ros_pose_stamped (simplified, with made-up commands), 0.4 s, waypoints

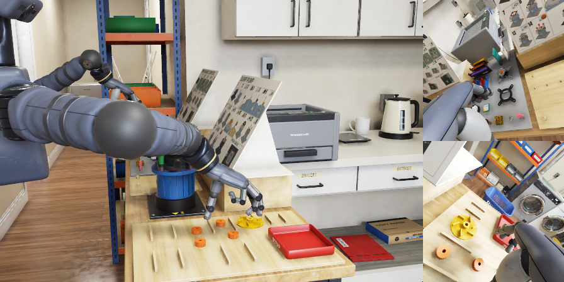R 487 -362 72, 3 -2 -100, 93 -36 3, 96, tips 15 -14 122, 21 111 122, 4 111 125, -12 80 112, -22 39 58. L 472 305 240, 0 0 -100, -100 0 0, 96, tips 15 12 123, 21 -106 124, 4 -106 125, -13 -107 122, -28 -104 102. Base. Camera -62 -1149 446, 52 83 -20, 85 -53 -1
right_pose: {position: {x: 0.4866, y: -0.3615, z: 0.0718}, orientation: {x: 0.826, y: 0.563, z: 0.007, w: 0.016}}
right_gripper: {position: 0.0960}
right_thumb: {thumb_x: 0.0151, thumb_y: -0.0142, thumb_z: 0.1223}
right_index: {index_x: 0.0213, index_y: 0.1110, index_z: 0.1219}
right_middle: {middle_x: 0.0042, middle_y: 0.1112, middle_z: 0.1250}
right_ring: {ring_x: -0.0122, ring_y: 0.0803, ring_z: 0.1119}
right_little: {little_x: -0.0217, little_y: 0.0392, little_z: 0.0584}
left_pose: {position: {x: 0.4715, y: 0.3048, z: 0.2400}, orientation: {x: 0.707, y: -0.707, z: -0.001, w: 0.000}}
left_gripper: {position: 0.0960}
left_thumb: {thumb_x: 0.0151, thumb_y: 0.0120, thumb_z: 0.1231}
left_index: {index_x: 0.0211, index_y: -0.1057, index_z: 0.1242}
left_middle: {middle_x: 0.0040, middle_y: -0.1062, middle_z: 0.1253}
left_ring: {ring_x: -0.0125, ring_y: -0.1069, ring_z: 0.1215}
left_little: {little_x: -0.0281, little_y: -0.1044, little_z: 0.1022}
base: {forward: 0.0000, left: 0.0000, turn_left: 0.000}

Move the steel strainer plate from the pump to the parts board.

right_pose: {position: {x: 0.4845, y: -0.3151, z: 0.1725}, orientation: {x: 0.826, y: 0.563, z: 0.006, w: 0.011}}
right_thumb: {thumb_x: 0.0157, thumb_y: -0.0135, thumb_z: 0.1223}
right_index: {index_x: 0.0213, index_y: 0.1112, index_z: 0.1218}
right_middle: {middle_x: 0.0041, middle_y: 0.1114, middle_z: 0.1249}
right_ring: {ring_x: -0.0121, ring_y: 0.0900, ring_z: 0.1175}
right_little: {little_x: -0.0217, little_y: 0.0392, little_z: 0.0585}
left_pose: {position: {x: 0.4714, y: 0.3052, z: 0.2400}, orientation: {x: 0.707, y: -0.707, z: 0.000, w: 0.000}}
base: {forward: 0.0000, left: 0.0002, turn_left: 0.000}
